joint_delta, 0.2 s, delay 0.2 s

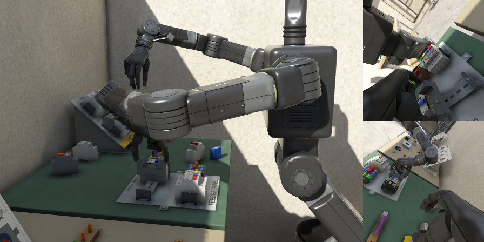R joints 107 43 -91 79 124 -73 -44, 521 -165 284, 0 0 -100, 18 98 0, 52, tips 15 13 124, 24 80 126, 6 80 125, -10 40 66, -21 39 60. L joints 80 32 -83 82 119 -100 -131, 413 112 99, 1 -30 -95, 100 3 0, 52, tips 17 -2 125, 14 -94 125, 6 -45 63, -10 -43 57, -22 -42 51. Torso joints 296. Base. Camera 160 1099 458, 16 -96 -23, -99 -16 1

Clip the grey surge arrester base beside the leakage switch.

R501500500500500499500501t500500500i500500500m500500500r500500499l500500500 L471491475480476532467485t503452491i505550491m500500499r500500499l501501500
